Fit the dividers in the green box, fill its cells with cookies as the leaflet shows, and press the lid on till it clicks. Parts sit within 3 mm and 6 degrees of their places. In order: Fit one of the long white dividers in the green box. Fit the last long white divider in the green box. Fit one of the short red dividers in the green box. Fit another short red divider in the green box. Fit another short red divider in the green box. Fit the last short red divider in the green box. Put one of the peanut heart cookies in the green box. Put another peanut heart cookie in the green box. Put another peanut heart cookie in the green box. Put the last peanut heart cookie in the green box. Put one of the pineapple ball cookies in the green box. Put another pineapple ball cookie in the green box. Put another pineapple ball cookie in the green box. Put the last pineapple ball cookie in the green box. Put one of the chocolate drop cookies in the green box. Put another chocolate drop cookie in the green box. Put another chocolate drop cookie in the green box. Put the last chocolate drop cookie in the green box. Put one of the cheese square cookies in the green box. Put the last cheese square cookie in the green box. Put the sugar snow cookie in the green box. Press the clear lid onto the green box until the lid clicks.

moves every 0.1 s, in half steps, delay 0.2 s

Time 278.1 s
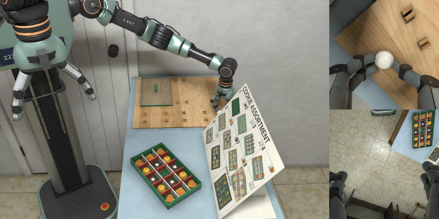C539 R445591369500600500587500550126t500425646i512574647m488574647e385561415 L567717516500600500420500560027t500523645i512477647m488480646e494634540

L480444493
L458450482
L433460466
L413476452
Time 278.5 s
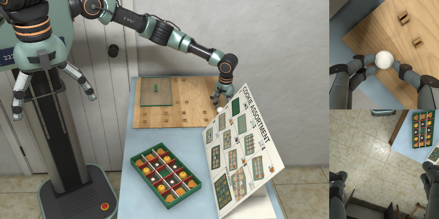C539 R445591369500600500587500550126t500425646i512574647m488574647e385561415 L563708514500600500420500560027t500523645i512477647m488480646e494627550

L406490440
L408494431498502500500
L418496422
L427496418
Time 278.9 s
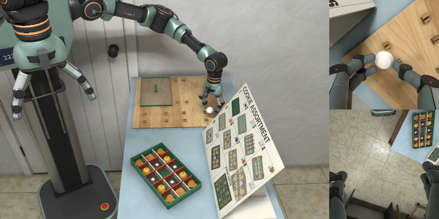C539 R445591369500600500587500550126t500425646i512574647m488574647e385561415 L545705502500600500420500560027t500523645i512477647m488480646e494620557

L434498412
L437498407501502502500
L441498406
L442496401500502500500
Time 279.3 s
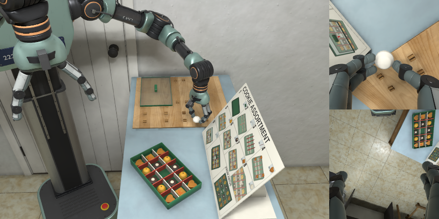C539 R445591369500600500587500550126t500425646i512574647m488574647e385561415 L532706484500600500421500561027t500523645i512477647m488480646e488636551

L443496401
L446496402
L446498402
L446498402500502500500
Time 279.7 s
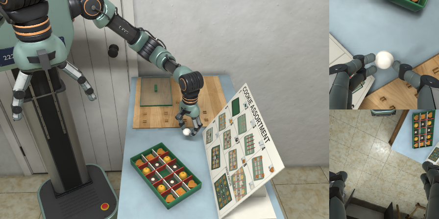C539 R445591369500600500587500550126t500425646i512574647m488574647e385561415 L522705466500600500421500562027t500523645i512477647m488480646e479653532

L445498400
L446498402500502498500
L447500406
L447504408
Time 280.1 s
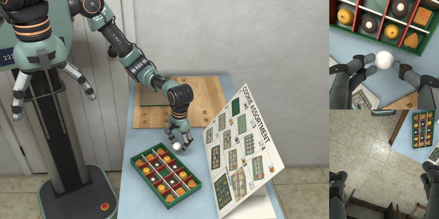C539 R445591369500600500587500550126t500425646i512574647m488574647e385561415 L511705446499600500422499562027t500523645i512477647m488480646e468661510

L459510428
L471512452
L486508479
L495502495
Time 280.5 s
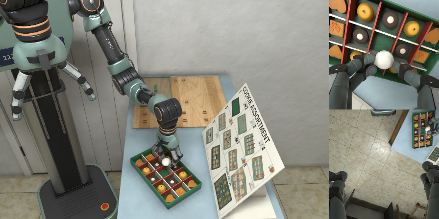C539 R445592369500600500587500550126t500425646i512574647m488574647e385561415 L502707429500600500422500563027t500523645i512477647m488480646e459662495

hold
hold
hold
hold
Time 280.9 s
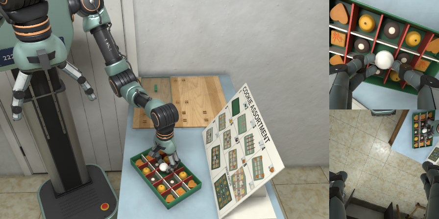C539 R445591369500600500587500550126t500425646i512574647m488574647e385561415 L501708427500600500422500563027t500523645i512477647m488480646e458662494

L498498500
L500500500
hold
hold
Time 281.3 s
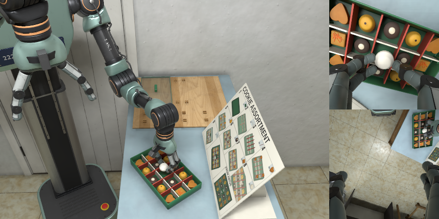C539 R445591369500600500587500550126t500425646i512574647m488574647e385561415 L501708427500600500422500563027t500523645i512477647m488480646e458662494

hold
L497506503
L497516503
L497518503
L498512500t500497500i500504499
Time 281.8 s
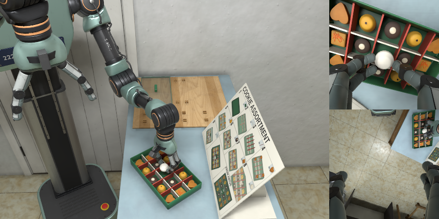C539 R445591369500600500587500550126t500425646i512574647m488574647e385561415 L501710427500600500422500563027t500523645i512477647m488480646e458662494

Lt500499500i500501500
Lt500501500i500499500m500499500
Lt500502500i500498500m500497500
Lt500504500i500497500m500496500
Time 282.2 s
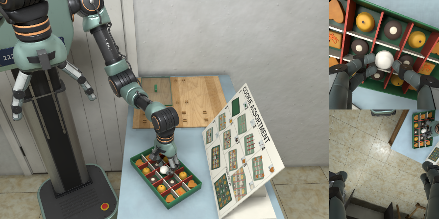C539 R445591369500600500587500550126t500425646i512574647m488574647e385561415 L501712427500600500422500563027t500523646i512477647m488480646e458662494

Lt500504500i500496500m500495500
Lt500508500i500492500m500491501
Lm500492501
Lt500505500m500494501
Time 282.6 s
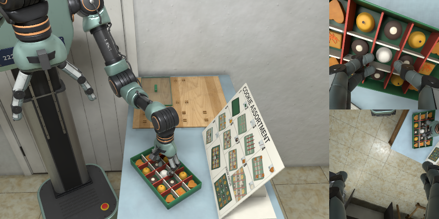C539 R445591369500600500587500550126t500425646i512574647m488574647e385561415 L501712427500600500422500563036t500527646i512473647m488476646e458662494

Lm500497500
Lm500498500
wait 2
L496480507t500495500i500506500m500505500
L495462520m500507500
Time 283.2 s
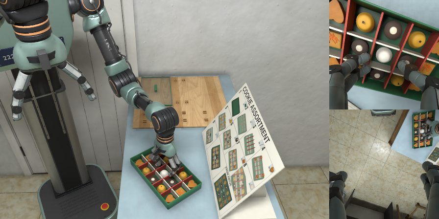C539 R445591369500600500587500550126t500425646i512574647m488574647e385561415 L501712427500600500422500563048t500533646i512467647m488468647e458662494

L492462550t500495500i500506500m500505500
L489474579t500495500i500506500m500505500
L494488603t500495500i500505500m500505500
L502494611t500497499i500503499m500503499
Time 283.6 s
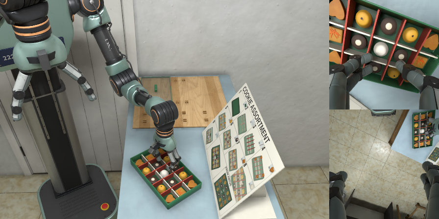C539 R445592369500600500587500550126t500425646i512574647m488574647e385561415 L500706436500600500422501563036t500527646i512474647m488474647e459664504

L519498613t500497500i500502500m500502500
L535500611t500497499i500503499m500502500
L548498605t500499500i500501500m500501500
L552498598500498502500
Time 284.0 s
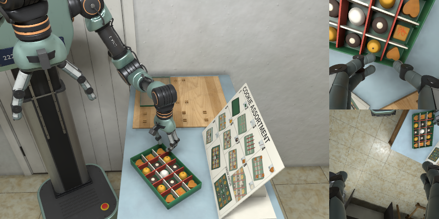C539 R445591369500600500587500550126t500425646i512574647m488574647e385561415 L504706459501600500422501563028t500523645i512478647m488478646e469660530

L560498598
L566498597
L569496592
L572496589
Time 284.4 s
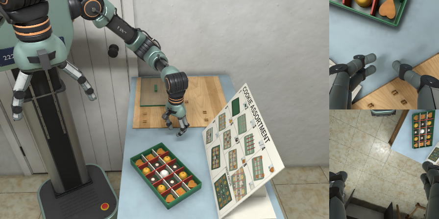C539 R445591369500600500587500550126t500425646i512574647m488574647e385561415 L515706477500600500422500562027t500523645i512478647m488478646e483641552

L577496583
L582496578
L590496570
L600496561500498498500
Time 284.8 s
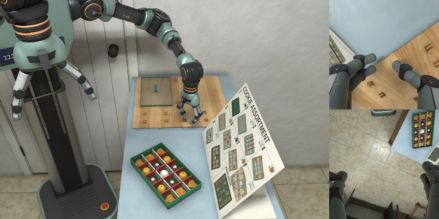C539 R445591369500600500587500550126t500425646i512574647m488574647e385561415 L530706494500600500422500562027t500523645i512478647m488478646e493619559

L606496543
L600496526
L580498512
L557498506
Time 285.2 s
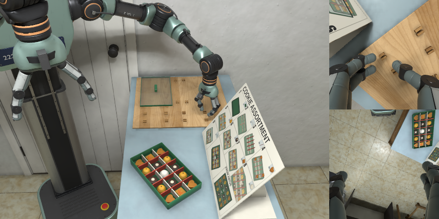C539 R445591369500600500587500550126t500425646i512574647m488574647e385561415 L555705505500600499421500561027t500523645i512478647m488478646e494625553

L530498503
L506498500
hold
hold
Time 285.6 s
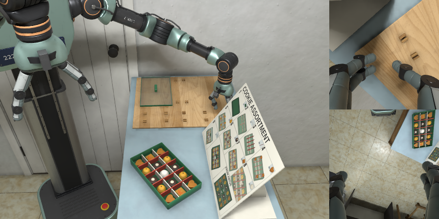C539 R445592369500600500587500550126t500425646i512574647m488574647e385561415 L563706506500600499421500561027t500523645i512478647m488478646e495630545

hold
hold
hold
hold
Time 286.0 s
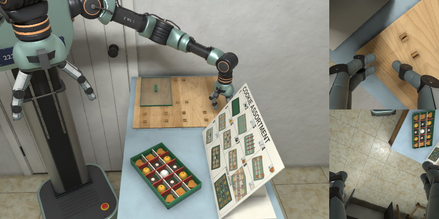C539 R445591369500600500587500550126t500425646i512574647m488574647e385561415 L563706506500600500421500561027t500523645i512478647m488478646e495630545

hold
hold
B501498502
L496496501 B502493510
B505484523
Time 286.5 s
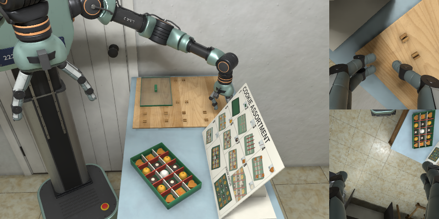C539 R445591369500600500587500550126t500425646i512574647m488574647e385561415 L563706506500600500421500561027t500523645i512478647m488478646e495630545

B509474536
B513465548
B515458558
B518451567
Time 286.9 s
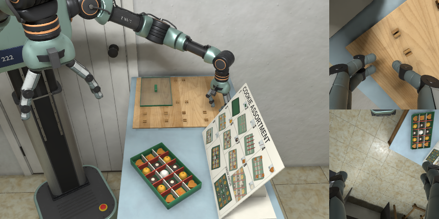C539 R450591370500600500583500556126t500425646i512574647m488574647e387561409 L558706515500600500417500555027t500523645i512478647m488478646e484630549

L496496500500500500500 B520447573
B522445577
B522444580
B523443582
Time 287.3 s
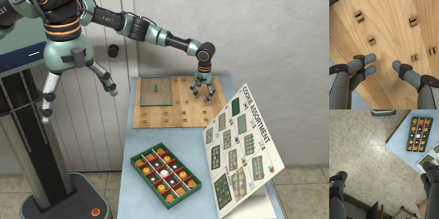C539 R461591370500600500570500571126t500425646i512574647m488574647e393561396 L538705533500600500408500538027t500523645i512478647m488478646e459630553

B522444580
B521447575
B518452567
B516458560
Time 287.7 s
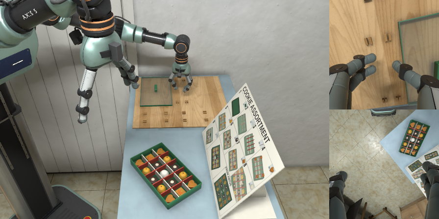C539 R475592375500600500552500586126t500425646i512574647m488574647e402561385 L513706551500600500401500516027t500523645i512478647m488478646e431630552

B513465550
B510474538
B506482525
B503491513
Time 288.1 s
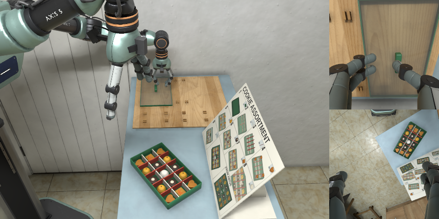C539 R484592379500600500537500593126t500425646i512574647m488574647e409561379 L493705560500600500400500500027t500523645i512478647m488478646e414630548

hold
hold
hold
hold
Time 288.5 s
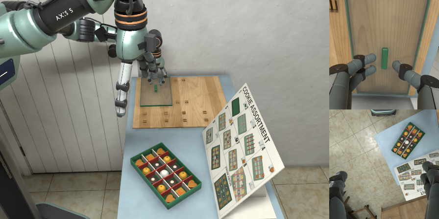C539 R486591381500600500534500594126t500425646i512574647m488574647e411561378 L489706562500600500400500496027t500523645i512478647m488478646e411630548

hold
hold
hold
hold
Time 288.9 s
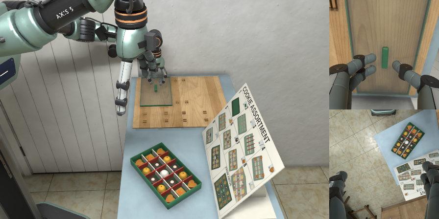C539 R486591381500600500534500594126t500425646i512574647m488574647e411561378 L489706562500600500400500496027t500523645i512478647m488478646e411630548

hold
L495502502
L493506506500498500500
L493514506
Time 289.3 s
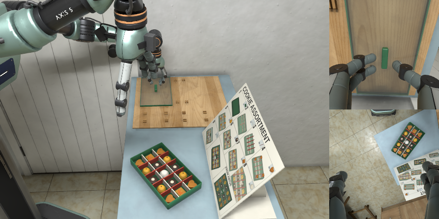C539 R486591381500600500534500594126t500425646i512574647m488574647e411561378 L489706562500600500400500496027t500523645i512478647m488478646e411630548

L496520503
L496528500
L498530499
L496524498
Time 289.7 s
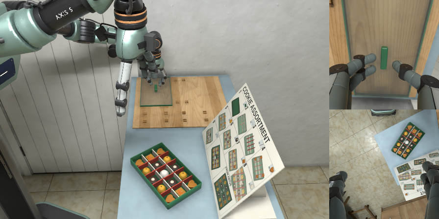C539 R486591381500600500534500594126t500425646i512574647m488574647e411561378 L488710563500600500400500496027t500523645i512478647m488478646e412633546

L496516498
L496506498
hold
hold
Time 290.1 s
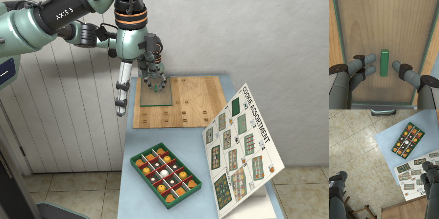C539 R486591381500600500534500594126t500425646i512574647m488574647e411561378 L488715563500600500400500496027t500523645i512479646m488478646e413635543

Lt500497500i500504500m500503500
Lt500496500m500504500
hold
Lt500496500i500505500m500504500
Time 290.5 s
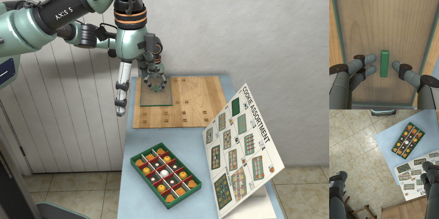C539 R486591381500600500534500594126t500425646i512574647m488574647e411561378 L488715563500600500400500496022t500520645i512480647m488481646e413635543

Lt500496500i500505500m500504500
Lt500496500i500505500m500504500
Lt500496501i500505500m500504501
Lt500501501i500506500m500504501
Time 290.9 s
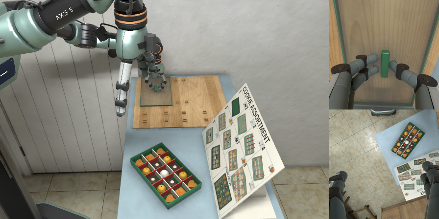C539 R486591381500600500534500594126t500425646i512574647m488574647e411561378 L488715563500600500400500496015t500516645i512483647m488485646e413635543

Lt500502500i500506500m500505500
Li500506500m500501500
Lt500495499i500503499m500503499
Lt500488496i500506497m500507497
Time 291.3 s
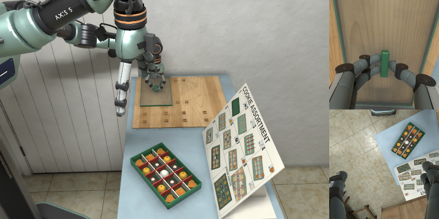C539 R486591381500600500534500594126t500425646i512574647m488574647e411561378 L488715563500600500400500496013t500518646i512488647m488488647e413635543

Lt500483493i500510495m500512495
Lt500483492i500512494m500513494
Lt500484493
Li500512495
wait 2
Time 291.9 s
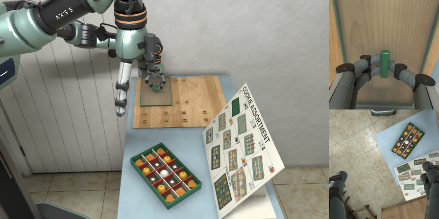C539 R486591381500600500534500594126t500425646i512574647m488574647e411561378 L488715563500600500400500496009t500514645i512488646m488489646e413635543

L496478498
L497456492
L499444475500496500500
L501448452500494500500
L505458420500490500500
L508472400500488500500
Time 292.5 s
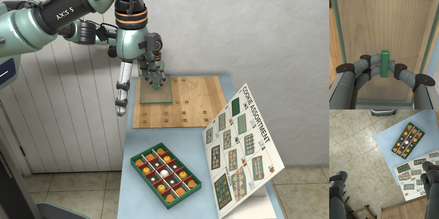C539 R486591381500600500534500594126t500425646i512574647m488574647e411561378 L488707560500600500400500494009t500514645i512489646m488489646e411631547

L507488388500486500500
L509494389500486500500
L507496388498486499500
L507496388498488499500
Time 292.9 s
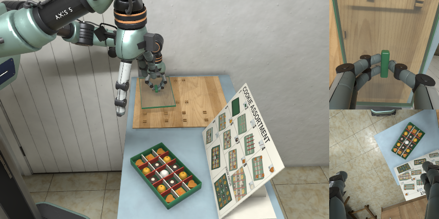C539 R486591381500600500534500594126t500425646i512574647m488574647e411561378 L490703539500600501401500485009t500514645i512489646m488489646e411637543

L508496386500488500500
L508496384500486500500
L508496384500486500500
L509498389500486500500
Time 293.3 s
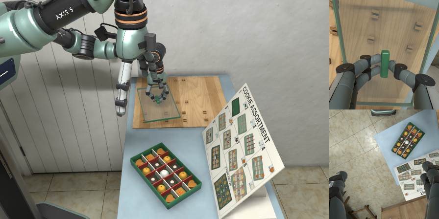C539 R486591381500600500534500594126t500425646i512574647m488574647e411561378 L492703516500600500403500476009t500514645i512489646m488489646e414648529

L509498389500486500500
L507498388500486500500
L507496388500486500500
L508496386500486500500
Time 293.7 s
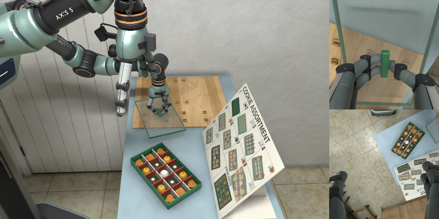C539 R486591381500600500534500594126t500425646i512574647m488574647e411561378 L494703494500600500406500466009t500514645i512489646m488489646e418656510

L509496389500488500500
L508496386498488499500
L508496386499486497500
L507496388501486498500
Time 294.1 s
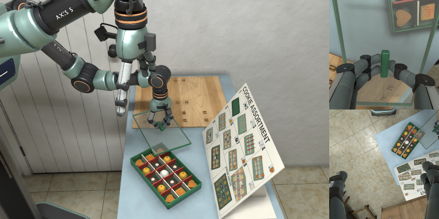C539 R486591381500600500534500594126t500425646i512574647m488574647e411561378 L496703470499600500409499458009t500514645i512489646m488489646e421658490

L507496388500486500500
L508498386500486500500
L509500389501486498500
L507504397501488498500
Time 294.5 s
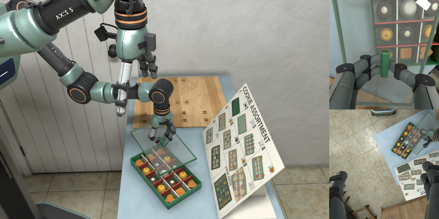C539 R486591381500600500534500594126t500425646i512574647m488574647e411561378 L498703447499600500414499448009t500514645i512489646m488489646e424655471

R492500498 L505508416498490499500
L502512445498494499500
L499508475
hold
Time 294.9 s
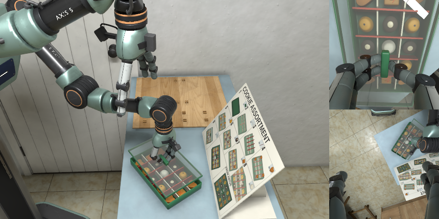C539 R486591380500600500534500594126t500425646i512574647m488574647e411561378 L500705427500600500419500442009t500514645i512489646m488489646e427648459

hold
hold
hold
hold
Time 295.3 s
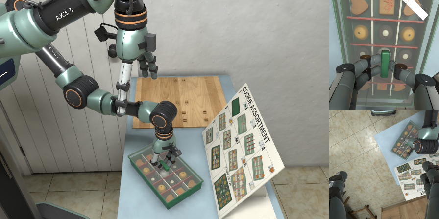C539 R486591381500600500534500594126t500425646i512574647m488574647e411561378 L500706426500600500419500441009t500514645i512489646m488489646e427648458

L499498502
hold
hold
L497496501
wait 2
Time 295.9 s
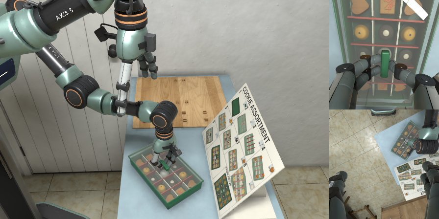C539 R486591381500600500534500594126t500425646i512574647m488574647e411561378 L500706426500600500419500442009t500514645i512489646m488489646e427648459

L497498501
L497502501
L499504502
L497504501
L497504501i500511496m500513495
L496504500
